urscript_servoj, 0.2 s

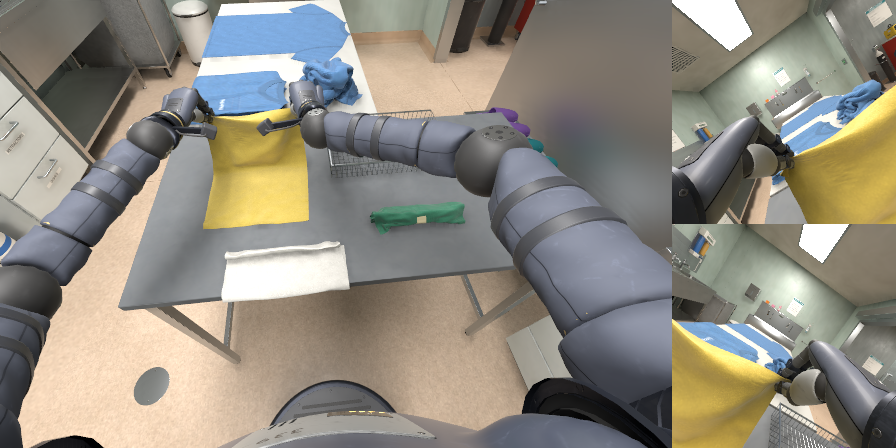R joints 79 8 -98 59 1 -43 100, 793 26 1019, 62 14 -77, 77 5 64, 0, tips 15 43 124, 22 50 126, 5 49 126, -13 47 122, -27 49 110. L joints 52 35 -48 72 16 -26 45, 790 249 1019, 63 -13 -77, -77 4 -64, 0, tips 16 -41 126, 22 -54 127, 4 -48 125, -13 -47 122, -28 -49 110. Torso joints 739. Base. Head -6 54. Camera 123 -7 1440, 58 -6 -81, -10 -99 0
servoj([1.3846, 0.1323, -1.7101, 1.0256, 0.0135, -0.7422, 1.7460]) # right
rq_move(255) # right
set_thumb([0.015, 0.043, 0.124]) # right
set_index([0.022, 0.050, 0.126]) # right
set_middle([0.005, 0.049, 0.126]) # right
set_ring([-0.013, 0.047, 0.122]) # right
set_little([-0.027, 0.049, 0.110]) # right
servoj([0.9130, 0.6101, -0.8305, 1.2611, 0.2727, -0.4470, 0.7935]) # left
rq_move(255) # left
set_thumb([0.016, -0.041, 0.126]) # left
set_index([0.022, -0.054, 0.127]) # left
set_middle([0.004, -0.048, 0.125]) # left
set_ring([-0.013, -0.047, 0.122]) # left
set_little([-0.028, -0.049, 0.110]) # left
set_torso([0.739])
set_base([0.000, 0.000, 0.0000])
set_head([-0.1016, 0.9478])

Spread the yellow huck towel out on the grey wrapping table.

servoj([1.3788, 0.1184, -1.7216, 0.9908, -0.0086, -0.7233, 1.7711]) # right
set_thumb([0.019, 0.073, 0.108]) # right
set_index([0.019, 0.032, 0.117]) # right
set_middle([0.005, 0.040, 0.120]) # right
set_ring([-0.013, 0.048, 0.121]) # right
servoj([0.9134, 0.5987, -0.8305, 1.2355, 0.2649, -0.4306, 0.7920]) # left
set_thumb([0.020, -0.081, 0.106]) # left
set_index([0.019, -0.029, 0.115]) # left
set_middle([0.005, -0.039, 0.120]) # left
set_little([-0.028, -0.050, 0.109]) # left
set_head([-0.1046, 0.9470])
